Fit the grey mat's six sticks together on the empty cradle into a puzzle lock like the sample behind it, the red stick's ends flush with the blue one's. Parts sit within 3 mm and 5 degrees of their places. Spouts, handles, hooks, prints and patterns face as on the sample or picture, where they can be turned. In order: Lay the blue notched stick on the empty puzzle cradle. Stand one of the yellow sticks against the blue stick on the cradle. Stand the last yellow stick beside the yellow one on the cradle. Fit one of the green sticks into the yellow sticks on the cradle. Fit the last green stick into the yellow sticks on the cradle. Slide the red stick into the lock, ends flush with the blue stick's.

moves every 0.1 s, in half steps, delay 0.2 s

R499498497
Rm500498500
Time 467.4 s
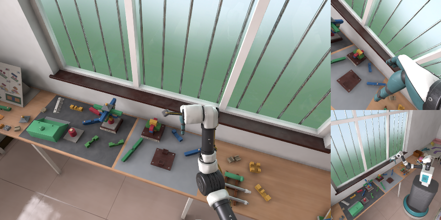C550 R527702400500600500506500600096t515488623i521606624m504606625r487607622l472604602e553714332

Ri498500500m500481499r500489501l500498501
R497496498i496500500m500456485r500458494l502476507
Ri495500500m502444462r502436467l506446496
Rm502457456r503448447l507438468
Ri498500500m502481467r502476454l504461454
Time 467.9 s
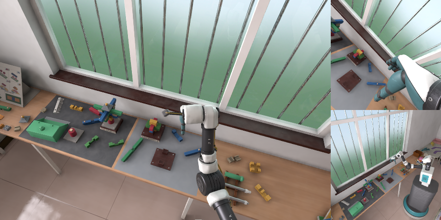C550 R527702400500600500506500600093t515488623i519606624m504586623r487592623l472599605e553714332

Rr501496475l502487464
Rm500499493l500500483
Rm500500496r500500498
R499496497r500500498l500500496
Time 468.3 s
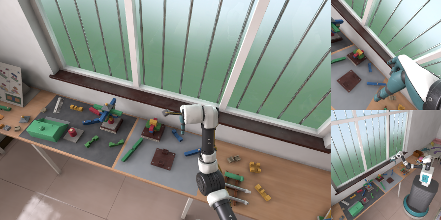C550 R527702400500600500506500600072t515488623i516605624m506544578r490540569l478539564e553714332

R500490500503502499500l501500498
R503482502506506501500
R505470507511512504500
R509458509517516507500
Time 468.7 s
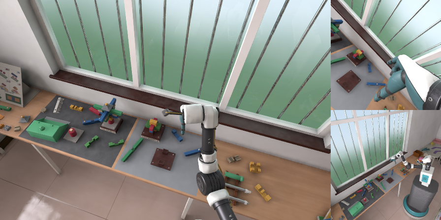C550 R527701400500600501507499600072t515488623i516605624m506544575r490540566l479539560e553714332

R513444514521520507500
R518434517526524510500
R524420518533528511500
R529408518538532514500
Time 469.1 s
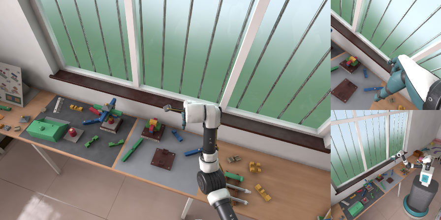C550 R529692403496599512518489598072t515488623i516605624m506544575r490540566l479539560e553712333

R536396518543534517500
R545386518548536520500
R559378517555540521500
R572372515561542522500
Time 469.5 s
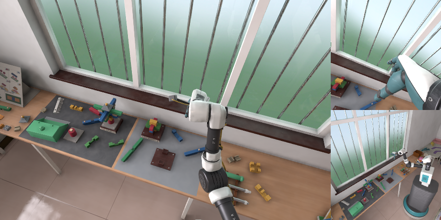C550 R535674409491592539541468585072t515488623i516605624m506544575r490540566l479539560e554707333

R585372511567542523500
R596380505570542523500
R603392496570540518500
R608398487570538514500
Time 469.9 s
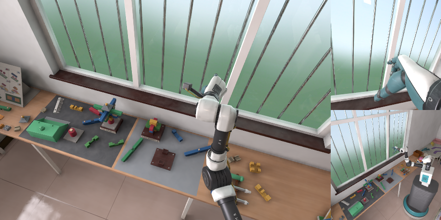C550 R551649413494567574567448552072t515488623i516605624m506544575r490540566l479539560e557703334

R609404473571536508500
R607406459574534502500
R601408442575532496500
R591410427576528492500
